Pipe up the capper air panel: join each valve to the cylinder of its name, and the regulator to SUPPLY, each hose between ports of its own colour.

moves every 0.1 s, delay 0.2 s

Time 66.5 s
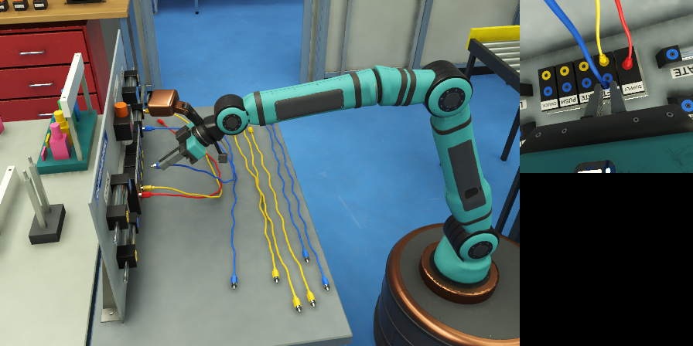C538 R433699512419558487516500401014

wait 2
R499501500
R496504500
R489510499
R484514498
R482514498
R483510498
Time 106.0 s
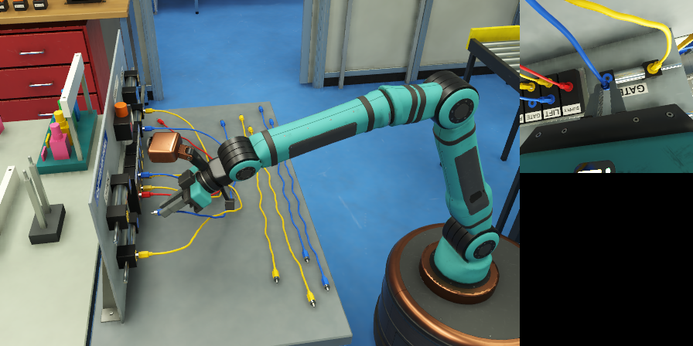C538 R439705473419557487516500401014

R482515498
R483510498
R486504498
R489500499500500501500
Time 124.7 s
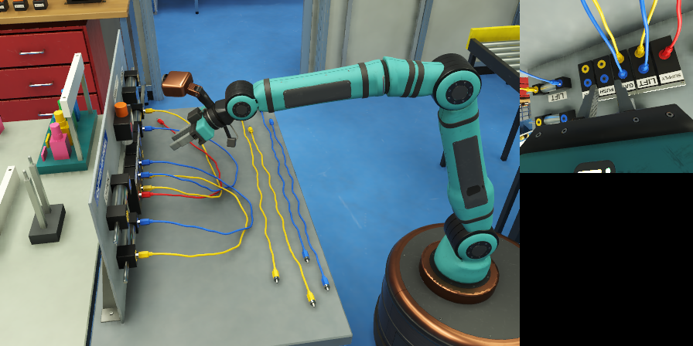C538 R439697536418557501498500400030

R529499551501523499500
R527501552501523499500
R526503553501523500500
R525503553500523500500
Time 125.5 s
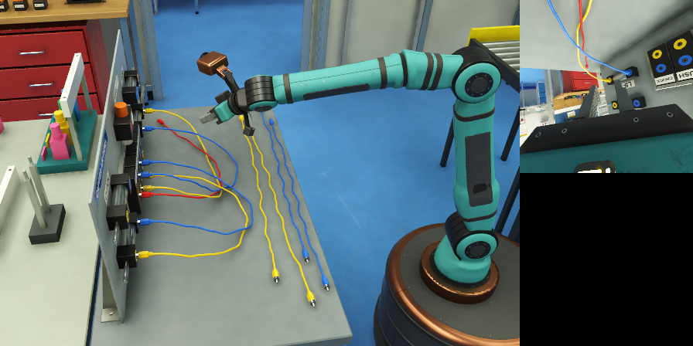C538 R459698572430557543446499416030

R521508554501523500500
R521509553501523500500
R520511553500523499500
R520512554500523499500
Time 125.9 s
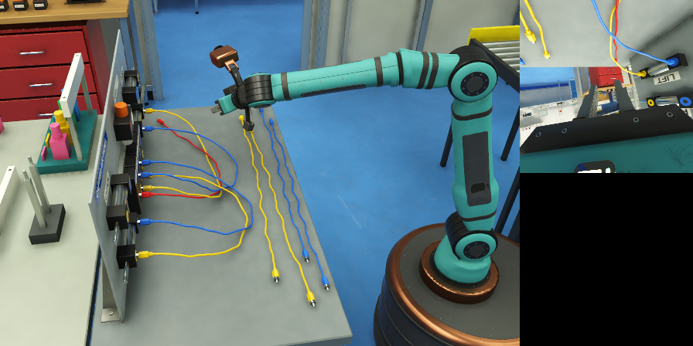C538 R466701591445557561426499433030

R520512554500523499500
R520513554501523500500
R519516552501523499500
R519519552501522499500
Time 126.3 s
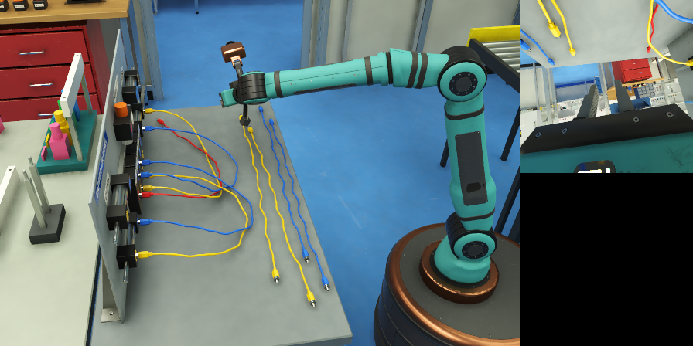C538 R473705610464558573410500456030

R518524549500519499500
R516527546500515500500
R513527536500510500500
R510523526
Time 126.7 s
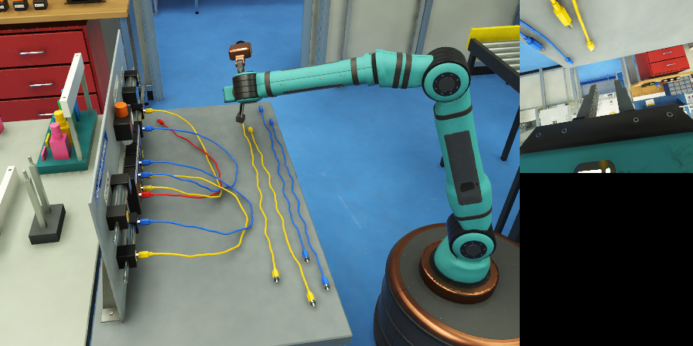C538 R479713628483557580402500479030

R507515514501503499500
R504508506
R501503501
R501500500500500500500
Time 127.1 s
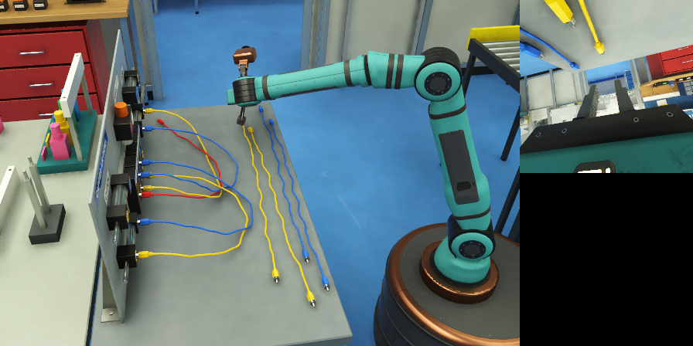C538 R482720637489557581401500487030

hold
hold
hold
hold
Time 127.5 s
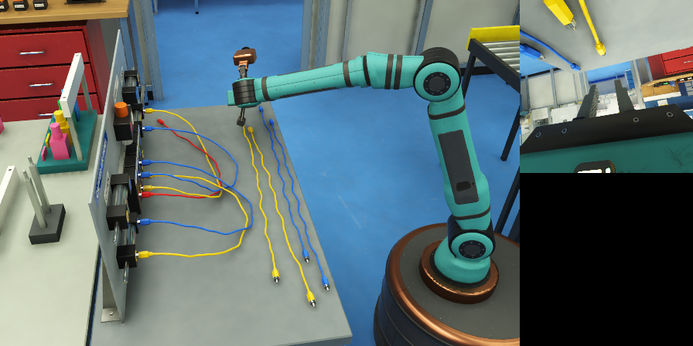C538 R482721637489557581401501487030

hold
R500498498
hold
R500499498
hold
R501499499
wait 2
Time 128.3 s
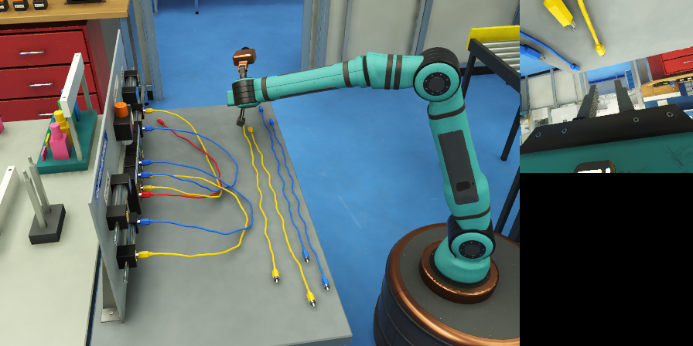C538 R482721637489557581401500487030

R501501499
R501506500500500500497
R501516501500499500500
R500526501500498500500
R500532501
R500532500
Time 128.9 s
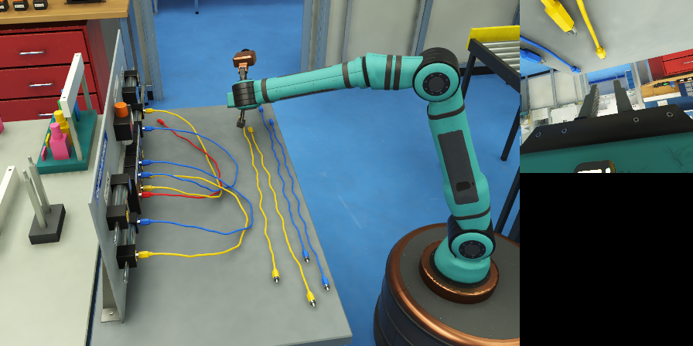C538 R482724637489557581401501487027

R501526500500499501500
R501520500
R501511500
R501506499
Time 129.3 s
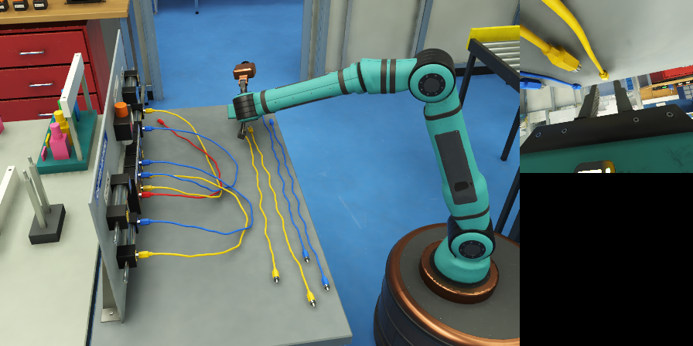C538 R482735637488557581401500485027

hold
hold
hold
R500498500500500500473
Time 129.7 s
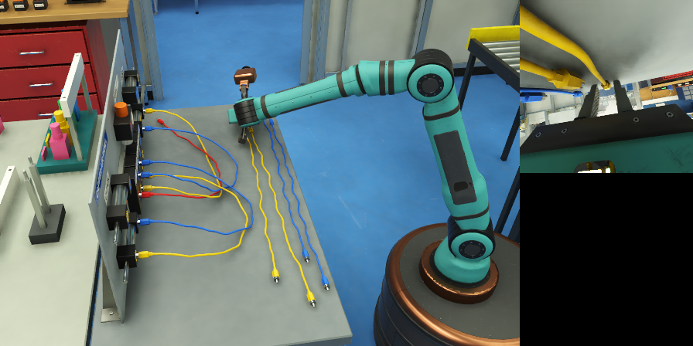C538 R482739637487557581401500484027

hold
hold
R501499499
hold
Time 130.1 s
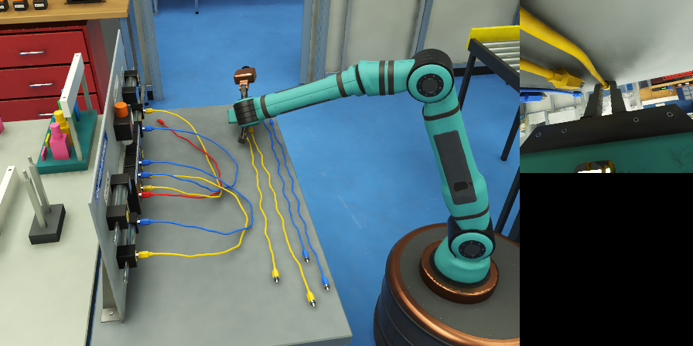C538 R482739638487557581401500484014

hold
R501498499
R501496499
R501490499
R501482499500498500500
R500472499500494500500
R498464498500489500500
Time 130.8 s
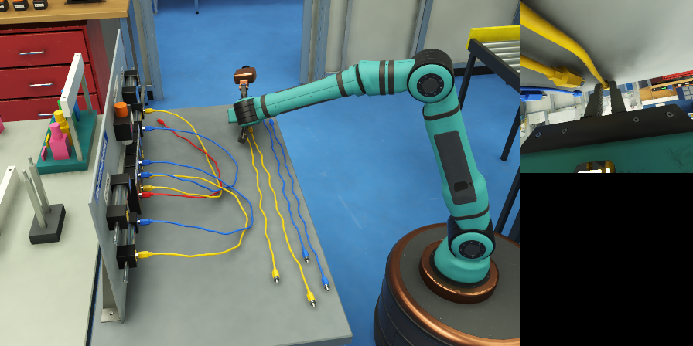C538 R482738637487557581401500484014

R495457496500484500500
R492456493500480501500
R488457491500478501500
R485458489500477501500
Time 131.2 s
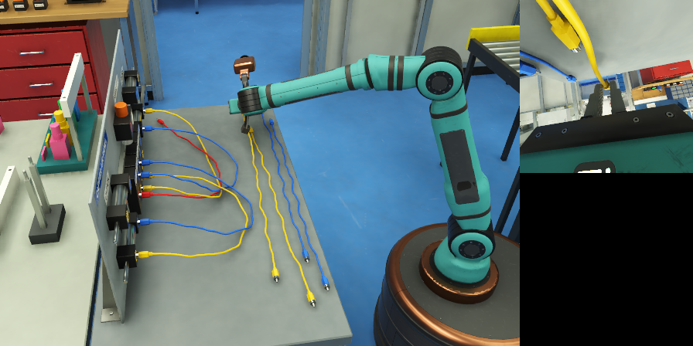C538 R481727637479557579404501473014

R481460487500477501500
R479462486500476501500
R476464485500476501500
R475464484500476501500
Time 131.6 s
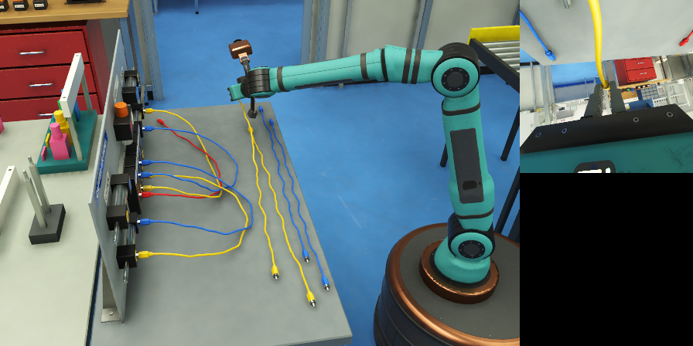C538 R476712633458557570414500448014

R474467483500476500500
R473467483500476500500
R471469483500476501500
R470470482500477501500
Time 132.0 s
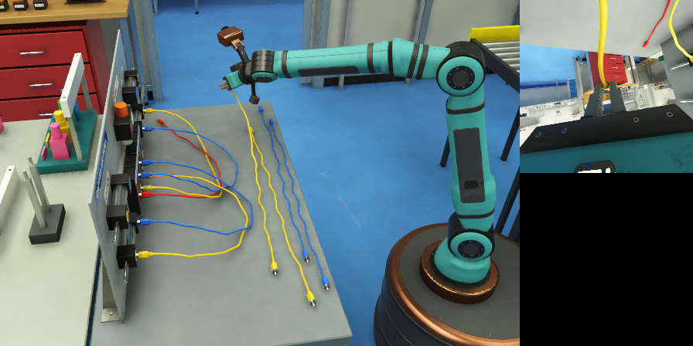C538 R467700628440558555433500426014

R469472482500477501500
R468473482499476501500
R467474482499476501500
R466475482499476501500
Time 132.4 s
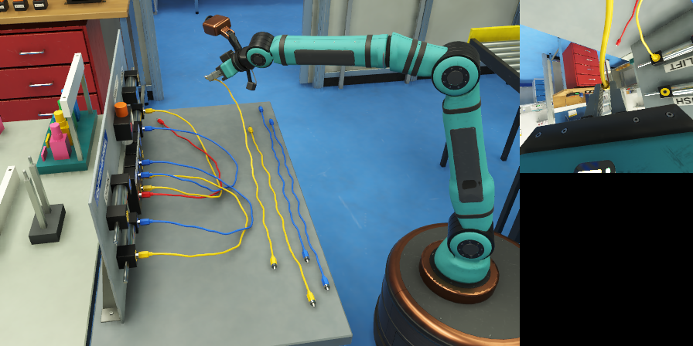C538 R456690622427557536456501410014

R465476481500476501500
R464478481500476500500
R462481481499476500500
R459484481499478500500
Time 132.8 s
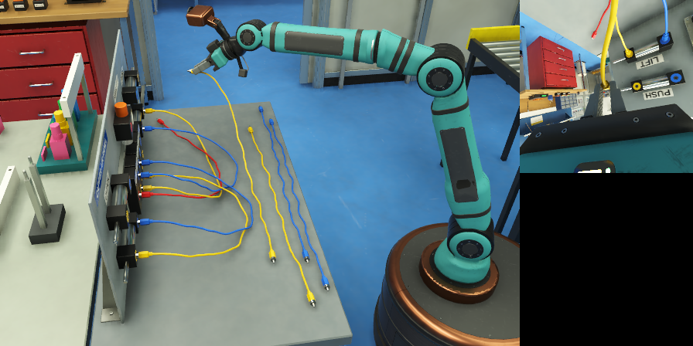C538 R444681616419557514483500401014

R456488482499482501500
R456492483499487501500
R462497486
R471499490
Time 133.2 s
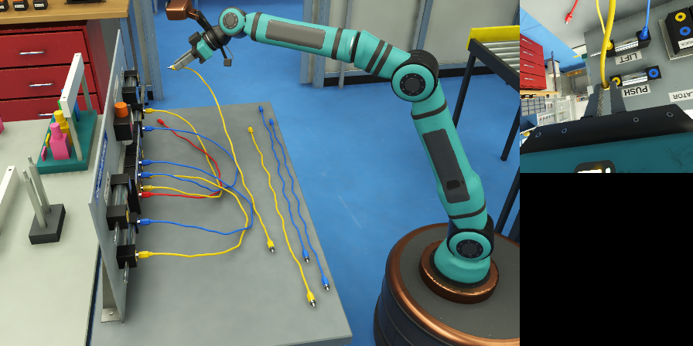C538 R430675610419558492510500400014

R484499493500499500500
R493499496
hold
hold
